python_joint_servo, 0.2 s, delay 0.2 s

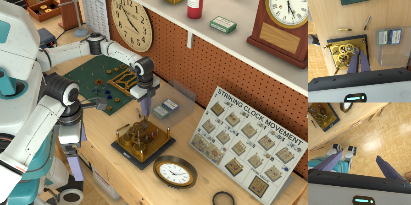R joints 158 54 -113 108 -43 110 -125, 301 -265 412, 0 0 -100, 0 -100 0, 128. L joints 85 31 -79 86 -95 98 4, 517 159 132, 0 0 -100, 75 66 0, 8. Torso joints 348. Base. Camera 465 -866 1199, 6 71 -70, 100 -10 -1
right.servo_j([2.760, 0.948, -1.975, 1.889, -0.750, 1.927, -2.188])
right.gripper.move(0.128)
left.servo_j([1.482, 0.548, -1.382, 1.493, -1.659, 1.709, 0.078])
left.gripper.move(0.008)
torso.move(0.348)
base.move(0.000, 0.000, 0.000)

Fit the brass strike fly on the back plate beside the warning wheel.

left.servo_j([1.464, 0.551, -1.390, 1.498, -1.672, 1.689, 0.079])
left.gripper.move(0.000)
